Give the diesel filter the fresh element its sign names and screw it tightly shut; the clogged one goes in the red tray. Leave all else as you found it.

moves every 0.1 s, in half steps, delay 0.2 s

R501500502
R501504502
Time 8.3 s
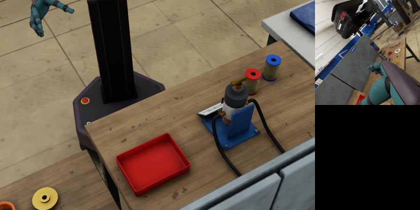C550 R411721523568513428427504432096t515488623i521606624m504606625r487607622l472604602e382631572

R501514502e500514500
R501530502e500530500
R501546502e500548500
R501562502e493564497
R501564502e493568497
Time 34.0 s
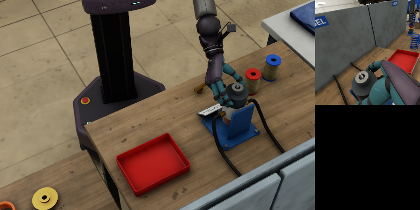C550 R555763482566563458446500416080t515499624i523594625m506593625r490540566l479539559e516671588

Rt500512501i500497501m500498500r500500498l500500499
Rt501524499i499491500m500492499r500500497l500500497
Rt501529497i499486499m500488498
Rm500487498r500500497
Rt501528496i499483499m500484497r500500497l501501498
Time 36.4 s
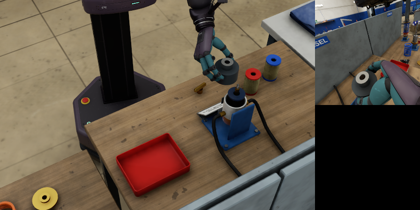C550 R542738484563563455443500418067t515506624i524588625m506588625r490542556l478541551e507657600

R425622519500512500500
R426624516500512500500
R424624517501512502500
R421622517501512502500
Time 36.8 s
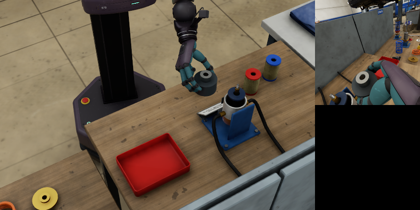C550 R528755486560563451437499422067t515506624i524588625m506588625r490542556l478541551e503656588

R417620517501512502500e537582435
R418618516502512499500e535590436
R426618516502510499500
R440606513502508499500
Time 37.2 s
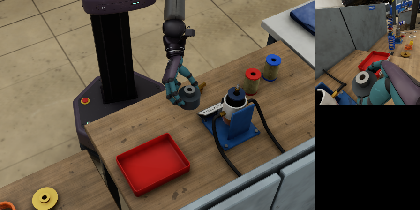C550 R516776488556564447432499427067t515506624i524588625m506588625r490542556l478541551e509667576

R461584508
R481554504
R492528503
hold
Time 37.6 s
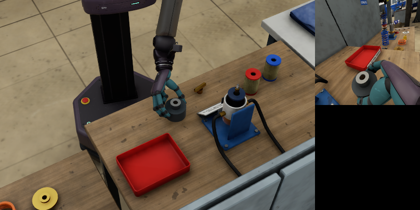C550 R506793490554564445428500430067t515506624i524588625m506588625r490542556l478541551e513681567

hold
hold
R498504501501500502500t504529496i498485499r500501500
R500512500
R500518500
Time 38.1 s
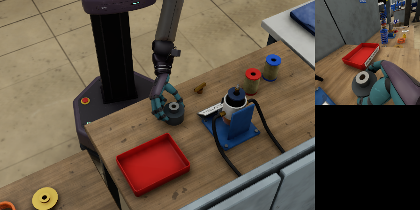C550 R505797490553564445428500430067t515506624i524588625m506588625r490542556l478541551e514685565

R500520500503500500500
R498514501
R498508501t501522498i499488500m500490499
Rt500507500i500496500m500496500
